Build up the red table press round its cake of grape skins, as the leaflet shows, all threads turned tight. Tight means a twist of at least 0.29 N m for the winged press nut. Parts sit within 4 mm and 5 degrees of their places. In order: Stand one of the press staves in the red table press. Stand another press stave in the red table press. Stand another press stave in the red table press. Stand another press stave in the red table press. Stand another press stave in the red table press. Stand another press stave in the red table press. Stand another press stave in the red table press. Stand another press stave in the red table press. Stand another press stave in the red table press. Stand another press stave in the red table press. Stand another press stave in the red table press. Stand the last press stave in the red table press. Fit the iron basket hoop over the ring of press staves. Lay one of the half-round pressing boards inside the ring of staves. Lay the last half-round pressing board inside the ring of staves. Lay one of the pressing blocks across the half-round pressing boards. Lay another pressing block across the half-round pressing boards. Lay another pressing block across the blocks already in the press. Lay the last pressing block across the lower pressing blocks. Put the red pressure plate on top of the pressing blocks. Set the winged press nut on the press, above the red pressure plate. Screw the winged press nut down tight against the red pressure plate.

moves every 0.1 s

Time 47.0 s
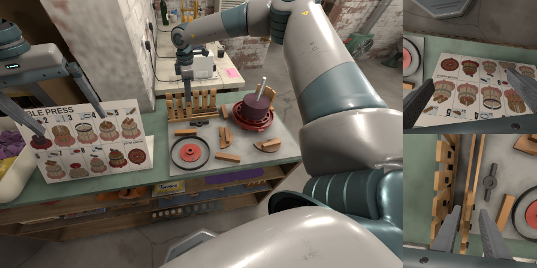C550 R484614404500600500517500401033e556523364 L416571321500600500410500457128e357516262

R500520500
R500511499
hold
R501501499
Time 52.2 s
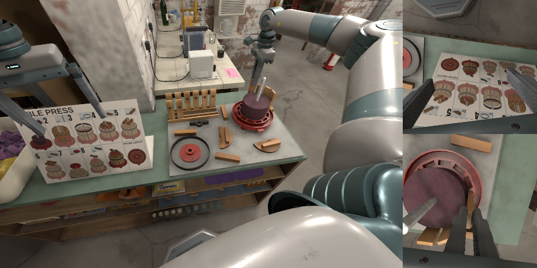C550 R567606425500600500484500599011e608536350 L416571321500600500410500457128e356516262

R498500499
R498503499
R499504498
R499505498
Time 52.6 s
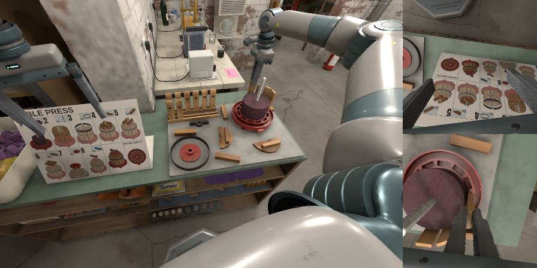C550 R566607425500600499484501599011e608536351 L416571321500600500410500457128e356516262

R500505498
R500506499
R500506499
R499506498
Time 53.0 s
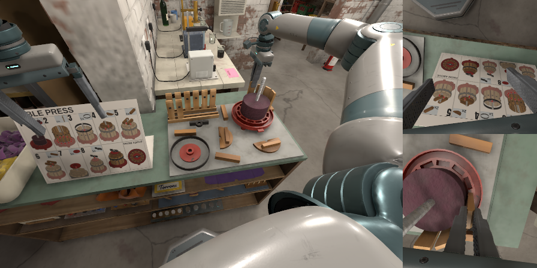C550 R566609425500600500484500599011e608537351 L416571321500600500410500457128e356516262

R499506498
R499506498
R500506498
R500505499
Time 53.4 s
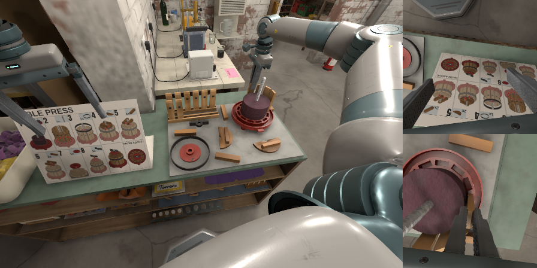C550 R566612425500600500484500599011e608538351 L416571321500600500410500457128e356516262

R500504499
hold
R499500498
hold
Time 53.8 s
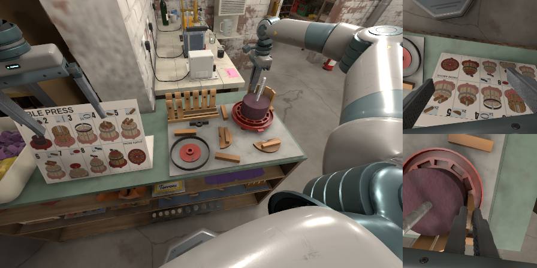C550 R566613425500600500484500599011e608538351 L416571321500600500410500457128e356516262

hold
hold
R500499499500500500522
hold
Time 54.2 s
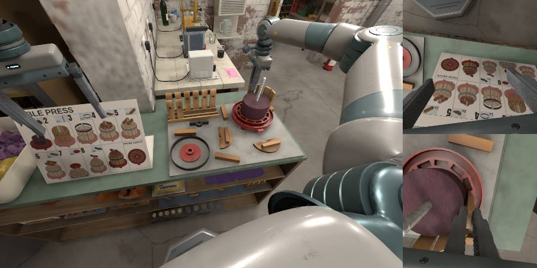C550 R566613425500600500484500599016e608538351 L416571321500600500410500457128e356516262

hold
R499499498
R499492498
R499480498
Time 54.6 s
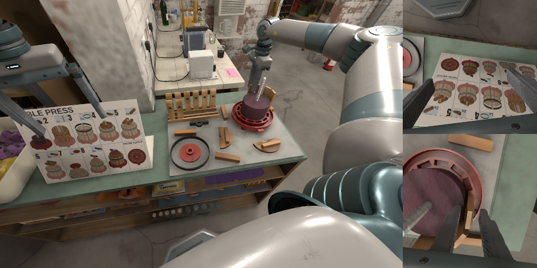C550 R566613425500600500484500599033e608538351 L416571321500600500410500457128e356516262

R495466497
R486455495e491481502
R470458491e485479505
R454470487
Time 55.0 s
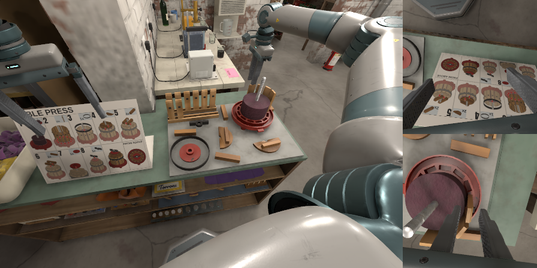C550 R562601424500600500484500599033e607533351 L416571321500600500410500457128e356516262

R442486484
R435498483
R433504482
R433506481
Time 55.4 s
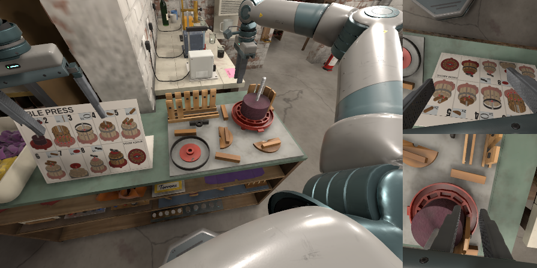C550 R542598419501600500484500599033e598530355 L416571321500600500410500457128e356516262

R433506481e461495516
R433506481
R433506482
R433506482
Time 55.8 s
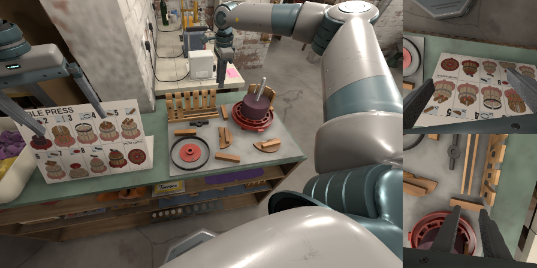C550 R520601414501600500484500599033e586529360 L416571321500600500410500457128e356516262

R432506482
R433506481
R433507481e449500509
R433507481
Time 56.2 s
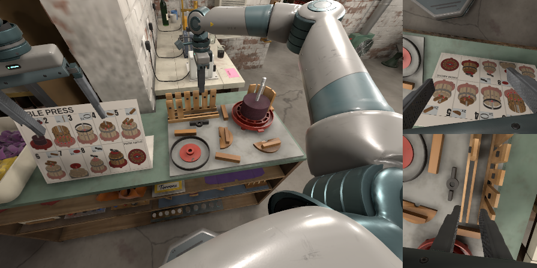C550 R497603408501600500484501599033e570529364 L416571321500600500410500457128e357516262

R437507483
R443508485
R454509487
R468510490
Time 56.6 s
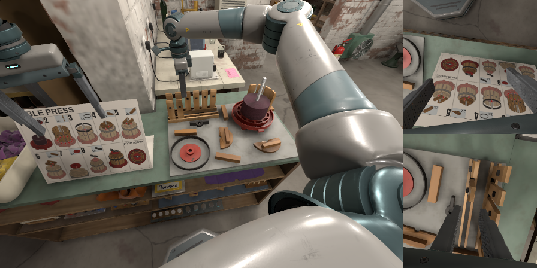C550 R477606403501600500484501599033e554530366 L416571321500600500410500457128e357516262

R481508494
hold
hold
hold
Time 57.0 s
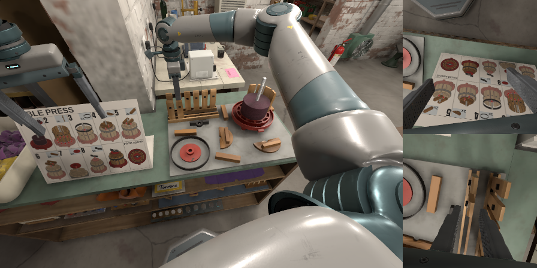C550 R472609402500600500484500599033e549531366 L416571320500600500410500457128e357516262

hold
hold
hold
R502500500
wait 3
